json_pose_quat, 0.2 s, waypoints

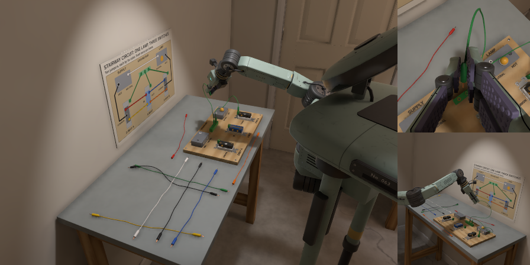R 872 -85 219, 66 -7 -75, -11 -99 0, 7. Base. Camera -180 715 823, 69 -48 -54, -58 -81 -2
{"arm": {"position": [0.872, -0.085, 0.219], "rotation": [0.018, 0.934, -0.052, 0.353], "gripper": 0.007}, "base": [0.000, 0.000, 0.000]}

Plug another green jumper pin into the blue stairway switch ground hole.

{"arm": {"position": [0.833, -0.131, 0.167], "rotation": [-0.027, 0.892, 0.050, 0.448], "gripper": 0.000}}
